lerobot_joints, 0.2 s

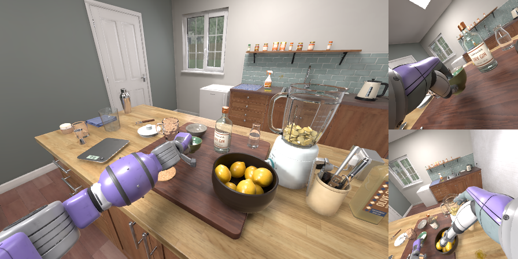R joints 47 124 48 115 -68 89 -67, 300 -238 588, 64 46 -61, 60 -80 4, 96, tips 15 -12 123, 21 106 124, 4 106 125, -13 107 122. L joints 79 23 -60 79 7 -43 54, 718 46 107, 56 -12 -82, -80 17 -57, 0, tips 17 -43 121, 20 -57 125, 5 -56 124, -12 -61 121. Torso joints 468. Head 2 26. Camera 160 3 478, 90 3 -44, 4 -100 0
{"right_j1.pos": 46.9, "right_j2.pos": 123.6, "right_j3.pos": 47.7, "right_j4.pos": 114.9, "right_j5.pos": -68.2, "right_j6.pos": 88.8, "right_j7.pos": -66.8, "right_grip.pos": 100, "right_thumb_x.pos": 14.9, "right_thumb_y.pos": -12.0, "right_thumb_z.pos": 123.1, "right_index_x.pos": 21.1, "right_index_y.pos": 105.6, "right_index_z.pos": 124.2, "right_middle_x.pos": 3.9, "right_middle_y.pos": 106.3, "right_middle_z.pos": 125.3, "right_ring_x.pos": -12.6, "right_ring_y.pos": 106.7, "right_ring_z.pos": 121.6, "left_j1.pos": 79.0, "left_j2.pos": 22.9, "left_j3.pos": -59.6, "left_j4.pos": 79.2, "left_j5.pos": 6.8, "left_j6.pos": -42.6, "left_j7.pos": 53.7, "left_grip.pos": 0, "left_thumb_x.pos": 17.1, "left_thumb_y.pos": -43.3, "left_thumb_z.pos": 121.1, "left_index_x.pos": 19.8, "left_index_y.pos": -57.4, "left_index_z.pos": 124.8, "left_middle_x.pos": 4.8, "left_middle_y.pos": -56.0, "left_middle_z.pos": 123.7, "left_ring_x.pos": -11.9, "left_ring_y.pos": -60.8, "left_ring_z.pos": 121.0, "t1.pos": 468.5, "pan.pos": 2.0, "tilt.pos": 26.0}

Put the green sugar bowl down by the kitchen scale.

{"right_j1.pos": 46.9, "right_j2.pos": 123.5, "right_j3.pos": 47.7, "right_j4.pos": 114.9, "right_j5.pos": -68.2, "right_j6.pos": 88.9, "right_j7.pos": -66.8, "right_grip.pos": 100, "right_thumb_x.pos": 14.9, "right_thumb_y.pos": -12.0, "right_thumb_z.pos": 123.1, "right_index_x.pos": 21.1, "right_index_y.pos": 105.6, "right_index_z.pos": 124.2, "right_middle_x.pos": 3.9, "right_middle_y.pos": 106.3, "right_middle_z.pos": 125.3, "right_ring_x.pos": -12.6, "right_ring_y.pos": 106.7, "right_ring_z.pos": 121.6, "left_j1.pos": 79.3, "left_j2.pos": 22.9, "left_j3.pos": -59.4, "left_j4.pos": 79.5, "left_j5.pos": 6.9, "left_j6.pos": -42.9, "left_j7.pos": 53.5, "left_grip.pos": 0, "left_thumb_x.pos": 18.1, "left_thumb_y.pos": -67.9, "left_thumb_z.pos": 108.1, "left_index_x.pos": 19.8, "left_index_y.pos": -36.9, "left_index_z.pos": 115.5, "left_middle_x.pos": 4.9, "left_middle_y.pos": -50.2, "left_middle_z.pos": 121.0, "left_ring_x.pos": -12.5, "left_ring_y.pos": -58.8, "left_ring_z.pos": 120.0, "t1.pos": 468.6, "pan.pos": 1.9, "tilt.pos": 26.1}
